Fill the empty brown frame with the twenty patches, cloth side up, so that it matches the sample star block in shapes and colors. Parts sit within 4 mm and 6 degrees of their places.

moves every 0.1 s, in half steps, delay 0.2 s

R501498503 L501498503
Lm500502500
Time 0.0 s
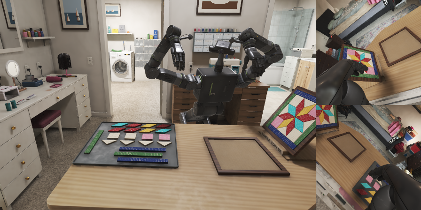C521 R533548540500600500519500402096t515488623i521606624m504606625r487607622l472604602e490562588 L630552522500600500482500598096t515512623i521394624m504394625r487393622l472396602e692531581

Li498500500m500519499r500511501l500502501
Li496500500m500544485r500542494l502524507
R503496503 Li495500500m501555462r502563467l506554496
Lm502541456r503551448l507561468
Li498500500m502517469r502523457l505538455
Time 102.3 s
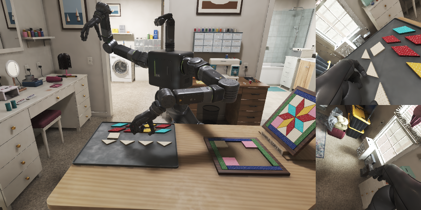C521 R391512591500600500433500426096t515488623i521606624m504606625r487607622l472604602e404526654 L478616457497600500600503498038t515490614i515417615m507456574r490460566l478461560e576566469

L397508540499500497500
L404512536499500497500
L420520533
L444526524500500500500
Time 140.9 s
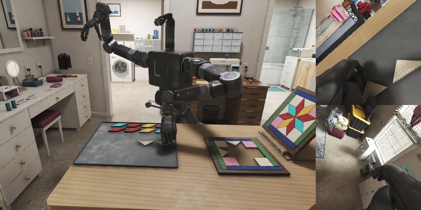C521 R391512591500600500433500426096t515488623i521606624m504606625r487607622l472604602e405526654 L510628452500600500505500600026t516481606i517424608m506457574r490459566l478461559e587557471

L500500500
hold
Lt500495500i500505499
hold
Li500505500
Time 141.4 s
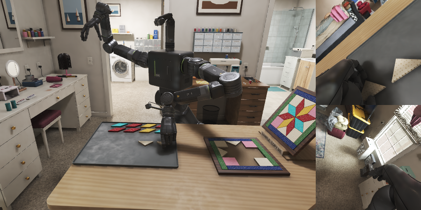C521 R391512591500600500433500425096t515488623i521606624m504606625r487607622l472604602e405526654 L510629452500600500505500600024t516481606i517425608m506457574r490459566l478461559e587557471

Lt500501500i500501500
Lt500502500m500500499r500500499l501500499
Lm500500498r500500498
Lt500499500i500502500l500500498
Lm500500498r500500498
L500498500
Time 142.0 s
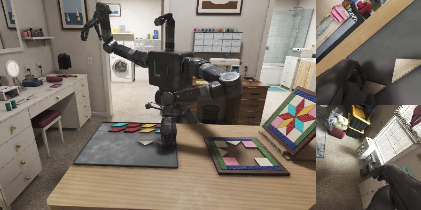C521 R391512591500600500433500426096t515488623i521606624m504606625r487607622l472604602e405526654 L510629452500600500505500600021t516479606i517429608m506457572r490459564l479461558e587557471

L500492500i500502499
L500484500m500500499l501500499
L502474501t500498499
L506468500500502500500
L514462496500506500500
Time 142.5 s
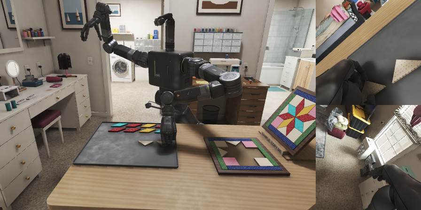C521 R391512591500600500433500426096t515488623i521606624m504606625r487607622l472604602e405526654 L510626452500600500505500600020t516479607i517430608m506457570r490459563l479461557e588556471

L532460493500514500500
L551462491500522500500
L571470489500530500500
L584480487502536501500
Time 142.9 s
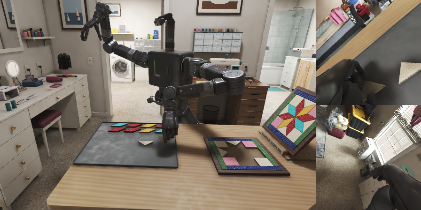C521 R391512591500600500433500425096t515488623i521606624m504606625r487607622l472604602e404526654 L514620451500600500512500599020t516478606i517429608m506457570r490459563l479461556e597553475

L591490485502538501500
L593494486499540502500
L593498486500540500500
L591500485500538500500e573496587
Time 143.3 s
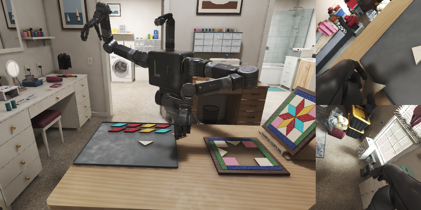C521 R391511591500600500433500425096t515488623i521606624m504606625r487607622l472604602e405526654 L532616449500600500536500593020t516478606i517429608m506457570r490459563l479461556e619550491

L591500485500538500500e556498581
L589500485500540500500e544494571
L593500484500540500500e531488559
L590498483500540500500e524494548
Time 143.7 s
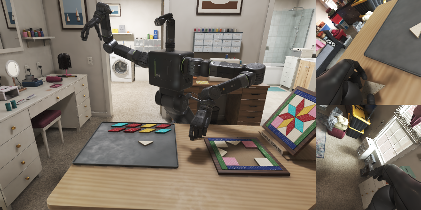C521 R391511591500600500433500426096t515488623i521606624m504606625r487607622l472604602e404526654 L551616446500600500560500580020t516478606i517429608m506457570r490459563l479461556e631549508

L592498484500540500500e519506540
L589500485500542500500e513514530
L588500487500542500500e506520515
L589500485500542500500e502520507
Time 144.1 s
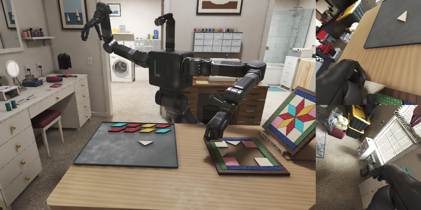C521 R391511591500600500433500425096t515488623i521606624m504606625r487607622l472604602e405526654 L570616443499600500580500560020t516478606i517429608m506457570r490459563l479461556e635550516

L587500484500540500500e497520495
L589498485501540498500
L587500486501540498500
L589506485501540498500
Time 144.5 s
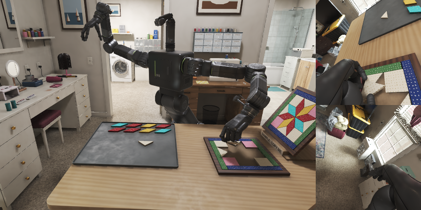C521 R391511591500600500433500426096t515488623i521606624m504606625r487607622l472604602e404526654 L589616440499600500594501535020t516478606i517429608m506457570r490459563l479461556e635554516

L583512485500538500500
L576522487501534498500
L560528490501528498500
L540534492501518498500
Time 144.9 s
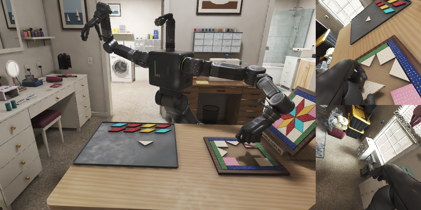C521 R392511591500600500433500425096t515488623i521606624m504606625r487607622l472604602e404526654 L607618437499600501600501508020t516478606i517429608m506457570r490459563l479461556e631554508

L520528496501510498500
L507514498
hold
hold
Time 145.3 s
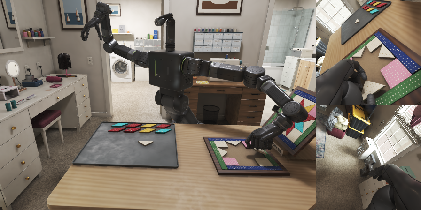C521 R392511591500600500433500425096t515488623i521606624m504606625r487607622l472604602e404526654 L615624436499600501600501497020t516478606i517429608m506457570r490459563l479461556e628554502

hold
hold
L496498501
hold
hold
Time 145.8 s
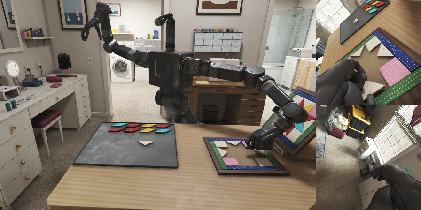C521 R392511591500600500433500426096t515488623i521606624m504606625r487607622l472604602e404526654 L615624436500600501600500497020t516478606i517429608m506457570r490459563l479461556e628554502

hold
L496502499503502499500
L496504499506504500500
L496508499
L498510499
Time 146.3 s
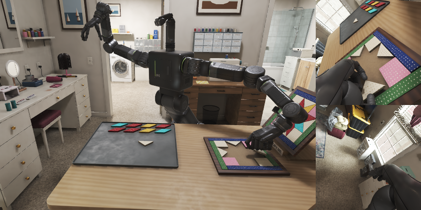C521 R392511591500600500433500426096t515488623i521606624m504606625r487607622l472604602e404526654 L614625436500600504600500495020t516478606i517429608m506457570r490459563l479461556e626554501

L498510499501500498500
L498508499
L500504500
hold
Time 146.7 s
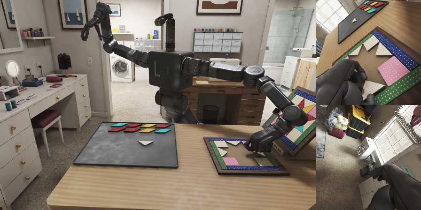C521 R392511591500600500433500425096t515488623i521606624m504606625r487607622l472604602e404526654 L614627436500600504600500495020t516478606i517429608m506457570r490459563l479461556e625554499

L500500500
L500500500t499500500
Lt499500500i500501500
Lt500501500i500499500
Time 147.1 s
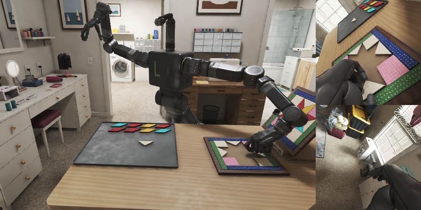C521 R392511591500600500433500426096t515488623i521606624m504606625r487607622l472604602e404526654 L615627436500600504600500495020t516478606i517429608m506457570r490459563l479461556e625554499

Lt500502500i500498500
Li500497500
Lt500502500
hold
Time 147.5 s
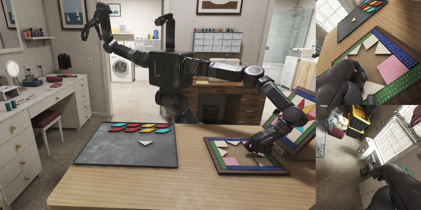C521 R392511591500600500433500426096t515488623i521606624m504606625r487607622l472604602e404526654 L615628436500600504600500495023t516480606i517426608m506457570r490459563l479461556e625554499

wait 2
L498488499
L497478501t500502501i500499500
L487466502500504500500t500501500m500500502r500500501l500500501
L472460503500508500500m500500503r500500502l500500502
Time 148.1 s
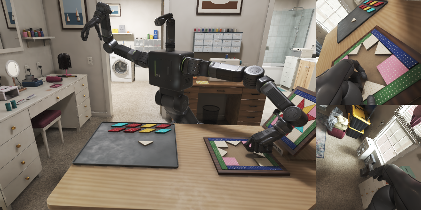C521 R392511591500600500433500426096t515488623i521606624m504606625r487607622l472604602e404526654 L615626436501600504600500495024t516481606i517426608m506457570r490459563l479461556e626554500

L446458505500518500500m500500503
L423464511500526500500r500500502l500500502
L401472512500532500500m500500501
L388482514500536500500
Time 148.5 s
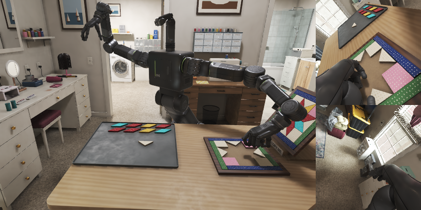C521 R392511591500600500433500426096t515488623i521606624m504606625r487607622l472604602e404526654 L605618437501600504599500483025t516482606i517425608m506457573r490459565l479461559e627553501

L382490514499540502500
L382496514499540502500
L382498514499540502500
L384498515500538500500
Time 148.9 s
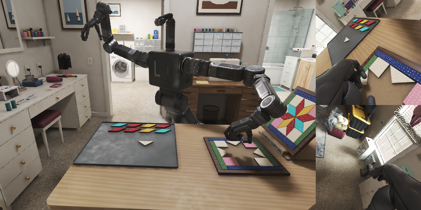C521 R392511591500600500433500426096t515488623i521606624m504606625r487607622l472604602e404526654 L585616440501600503592500460025t516482606i517425608m506457574r490459566l478461559e623552496

L385498517499538502500
L386498515499538502500
L384498515499540502500e436486444
L384500515499540502500e426484444
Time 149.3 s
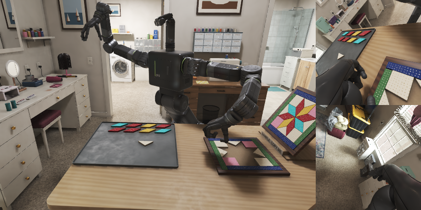C521 R391511591500600500433500425096t515488623i521606624m504606625r487607622l472604602e404526654 L562616443502600502577500437025t516482606i517425608m506457574r490459566l478461559e613550486

L386498515499538502500
L387500518500538500500
L386498515499538502500
L386498515499540502500
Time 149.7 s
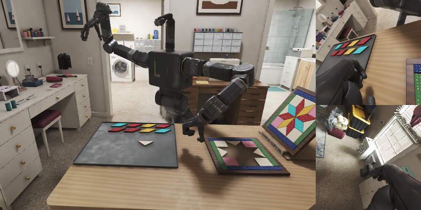C521 R391511591500600500433500426096t515488623i521606624m504606625r487607622l472604602e404526654 L535616447502600501554500416025t516482606i517425608m506457574r490459566l478461559e596548474

L386498515499540502500e389494466
L387498518499540502500e381496472
L388502516499538502500e376502481
L388508516499538502500e369512489
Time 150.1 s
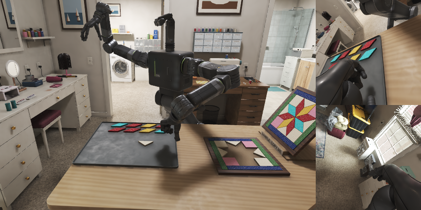C521 R391511591500600500433500425096t515488623i521606624m504606625r487607622l472604602e405526654 L514616449501600501531500405025t516482606i517425608m506457574r490459566l478461559e573547467

L399516513499534502500e378516500
L412524513499530502500
L440528510498522499500
L465530505498514499500
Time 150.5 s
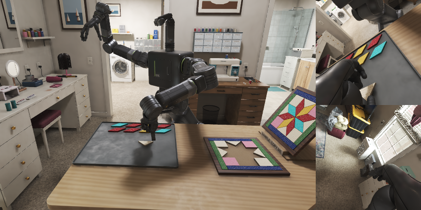C521 R391512591500600500433500426096t515488623i521606624m504606625r487607622l472604602e404526654 L492619453500600501505501400025t516482606i517425608m506457574r490459566l478461559e548550466

L487520502
L497506501499502502500
hold
hold
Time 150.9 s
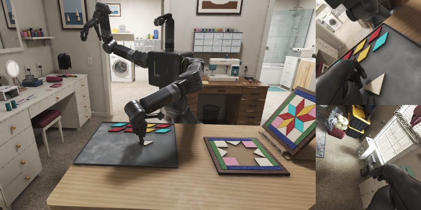C521 R391512591500600500433500425096t515488623i521606624m504606625r487607622l472604602e404526654 L484624454501600500496500400025t516482606i517425608m506457574r490459566l478461559e540554468

hold
hold
L504498499
L506498500
L506498500
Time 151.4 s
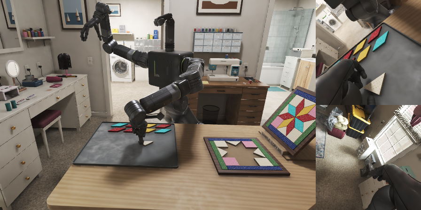C521 R391512591500600500433500426096t515488623i521606624m504606625r487607622l472604602e404526654 L484624454500600500496500400025t516482606i517425608m506457574r490459566l478461559e540554468

hold
hold
hold
L511508499
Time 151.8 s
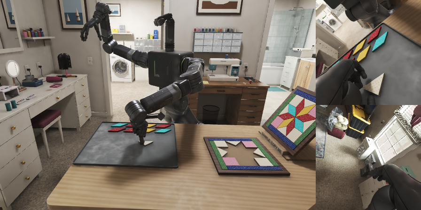C521 R391512591500600500433500426096t515488623i521606624m504606625r487607622l472604602e404526654 L485624453500600500496500400025t516482606i517425608m506457574r490459566l478461559e541553468

L517518499500498500500
L517522499
L508516501
L504512501
L502508501
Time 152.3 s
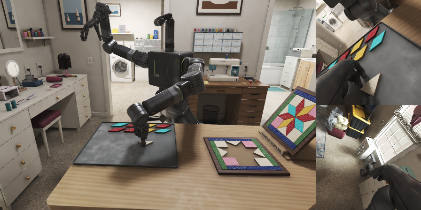C521 R391512591500600500433500425096t515488623i521606624m504606625r487607622l472604602e404526654 L487627453500600500497500400025t516482606i517425608m506457574r490459566l479461559e543555467

L502506501
hold
hold
Lt500498500i500503500
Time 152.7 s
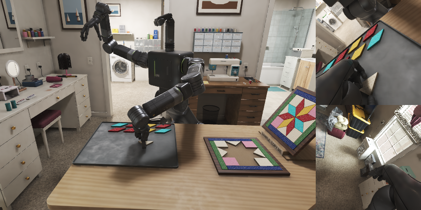C521 R391512591500600500433500426096t515488623i521606624m504606625r487607622l472604602e404526654 L487629453500600500497500400025t516482606i517425608m506457574r490459566l479461559e542556468

Lt500496500i500505500
Lt501496500i500505500
Lt501497500i501504500
Lt500501500i500501499
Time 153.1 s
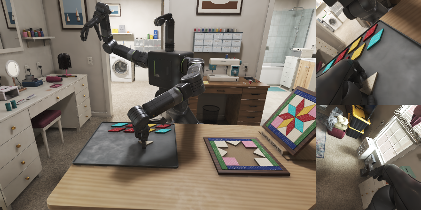C521 R391512591500600500433500426096t515488623i521606624m504606625r487607622l472604602e404526654 L487629453500600500497500400021t516479606i517429608m506457574r490459566l478461559e542556468

L502498501m500500498r500500499l500500499
Lr500500498l500500498
Lt500498500i500502500m500500497
Lr500500498
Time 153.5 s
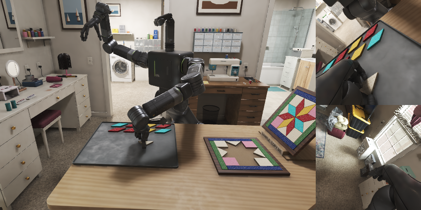C521 R391512591500600500433500425096t515488623i521606624m504606625r487607622l472604602e404526654 L487629453500600500497500400022t516480606i517429607m506457573r490459565l478461559e542556468

L502494501l501499499
L502488501
L502478501t500499499
L504470499e505478497
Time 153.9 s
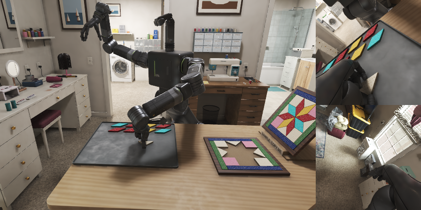C521 R391512591500600500433500426096t515488623i521606624m504606625r487607622l472604602e404526654 L487628453500600500497500400021t516479607i517430608m506457571r490459563l479460557e543556468

L507462498500496500500
L512458495500492500500
L523460495500482500500
L535466490500474500500
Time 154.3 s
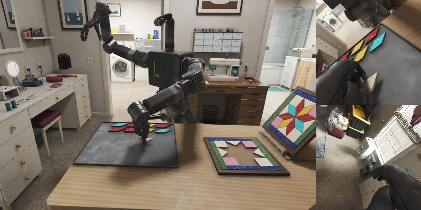C521 R391512591500600500433500426096t515488623i521606624m504606625r487607622l472604602e404526654 L488621453501600500500500400021t516479606i517430608m506457571r490459563l479460557e545551467

L544476487500466500500
L549484484502462501500
L549492484502460501500e571490500
L549496484500460500500
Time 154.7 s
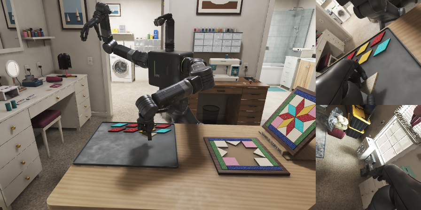C521 R391512591500600500433500425096t515488623i521606624m504606625r487607622l472604602e404526654 L495617451501600500519500402021t516479606i517430608m506457571r490459563l479460557e559549466

L549498484500460500500
L549498484501460498500
L549496484500460500500
L547498486500462500500
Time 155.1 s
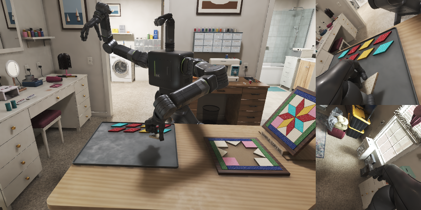C521 R391512591500600500433500425096t515488623i521606624m504606625r487607622l472604602e404526654 L506616447501600501549500413020t516479606i517430608m506457571r490459563l479460557e573548467

L549498484500460500500
L547498484500460500500e563496520
L549498484500460500500e560494522
L549500486502460501500
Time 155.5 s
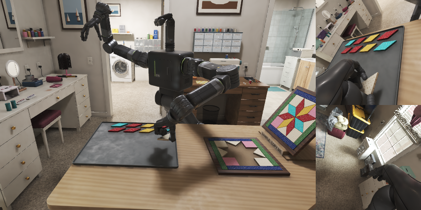C521 R391512591500600500433500425096t515488623i521606624m504606625r487607622l472604602e404526654 L516616444501600501572500430020t516479606i517430608m506457571r490459563l479460557e587547470

L549498484502460501500
L549500484501460498500
L547498484501460498500
L547498484500460500500
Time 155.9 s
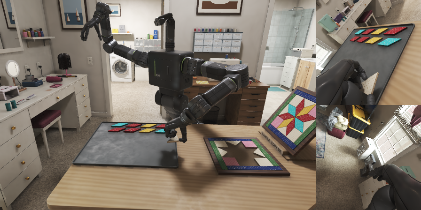C521 R391512591500600500433500425096t515488623i521606624m504606625r487607622l472604602e404526654 L526616441501600502589500454020t516479606i517430608m506457571r490459563l479460557e599548476

L547498484500460500500
L547498484500460500500
L547498486500462500500
L549498484500460500500
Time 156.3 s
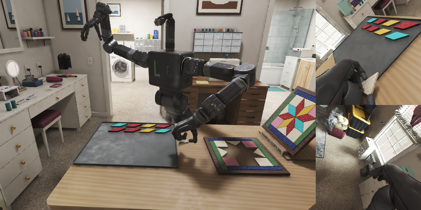C521 R391511591500600500433500426096t515488623i521606624m504606625r487607622l472604602e405526654 L536616437500600503598500481020t516479606i517430608m506457571r490459563l479460557e609549482

L547498484500460500500
L547500484500460500500
L547500486503460499500
L547500486503460499500
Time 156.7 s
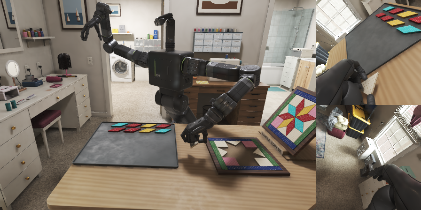C521 R391511591500600500433500426096t515488623i521606624m504606625r487607622l472604602e405526654 L544616434499600503600500506020t516479606i517430608m506457571r490459563l479460557e617551490

L547498484500462500500
L547498484500460500500e528512536
L547498484500460500500e524514535
L545498485500460500500e523512533
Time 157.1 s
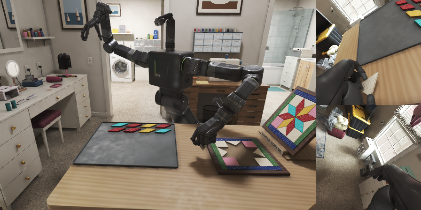C521 R391511591500600500433500426096t515488623i521606624m504606625r487607622l472604602e404526654 L555616431499600504594500534020t516479606i517430608m506457571r490459563l479460557e624552497

L545498483500460500500
L547500486500460500500
L547500484500460500500
L547498484500460500500
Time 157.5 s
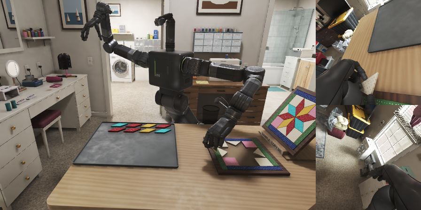C521 R391511591500600500433500425096t515488623i521606624m504606625r487607622l472604602e404526654 L564616428497600504580500560020t516479606i517430608m506457571r490459563l479460557e628554503

L545498483500462500500
L545498483500462500500
L545500483500460500500
L547500486500460500500
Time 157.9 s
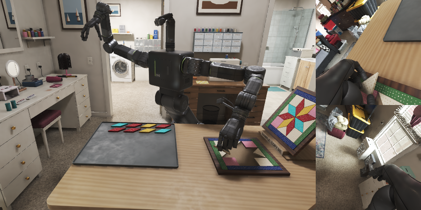C521 R391511591500600500433500426096t515488623i521606624m504606625r487607622l472604602e404526654 L574616425496600503561500579020t516479606i517430608m506457571r490459563l479460557e631554508

L547500486500460500500e510504514
L545498483500460500500e505506510
L545502483500460500500
L545508483500460500500
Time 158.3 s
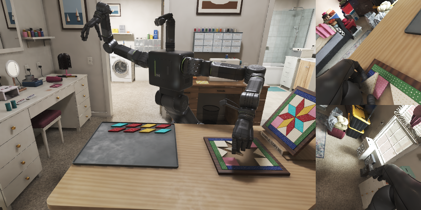C521 R391511591500600500433500426096t515488623i521606624m504606625r487607622l472604602e404526654 L584616422494600502536501593020t516479606i517430608m506457571r490459563l479460557e632554511

L540516486500464500500
L533524488500468500500
L524530491501478498500
L515532494501486498500
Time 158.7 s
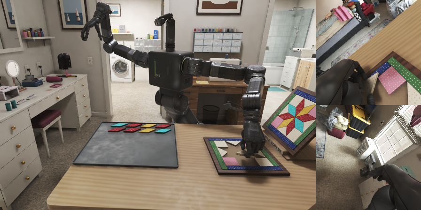C521 R392511591500600500433500426096t515488623i521606624m504606625r487607622l472604602e404526654 L593618418494600500509500600020t516479606i517430608m506457571r490459563l479460557e633553511

L505522497
L501508498500498500500
hold
hold
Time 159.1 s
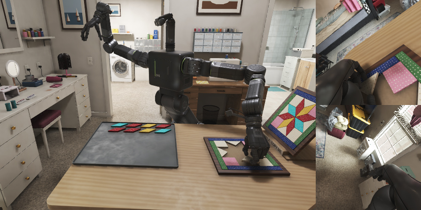C521 R392511591500600500433500425096t515488623i521606624m504606625r487607622l472604602e404526654 L596624417494600500500500600020t516479606i517430608m506457571r490459563l479460557e632553510

hold
hold
L496498501
L494498500
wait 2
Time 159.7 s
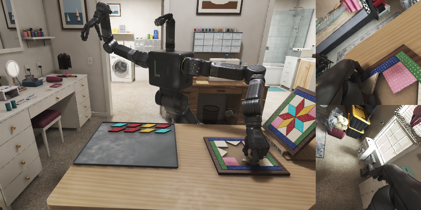C521 R392511591500600500433500426096t515488623i521606624m504606625r487607622l472604602e404526654 L596624417494600500500500600020t516479606i517430608m506457571r490459563l479460557e632553510

hold
L496502499502498494500
L496504499501496490500
L494504498500496487500
L496506501500496487500
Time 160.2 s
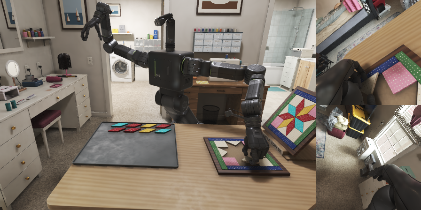C521 R392511591500600500433500426096t515488623i521606624m504606625r487607622l472604602e404526654 L596624417497600500499500600020t516479606i517430608m506457571r490459563l479460557e631553508

L496508501501498492500
L498510499
L498510499
L498508499
